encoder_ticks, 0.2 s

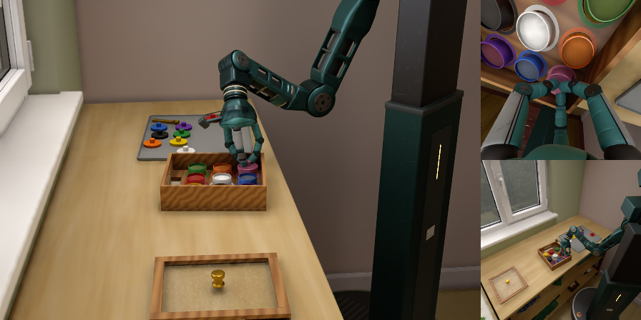R joints -64 19 104 43 -100 141, 166 394 60, -18 -3 -98, 55 -83 -8, 6, tips 0 -13 152, 5 3 149, -14 8 152. Torso joints 704. Base. Camera -879 1620 710, 61 -70 -37, -76 -65 0
1321,2260,3237,2535,908,3649,6,0,-13,152,5,3,149,-14,8,152,704,0,0,2048

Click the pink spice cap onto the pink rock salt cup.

1318,2267,3264,2534,883,3673,10,0,8,140,-14,-8,134,13,-8,134,704,0,0,2048
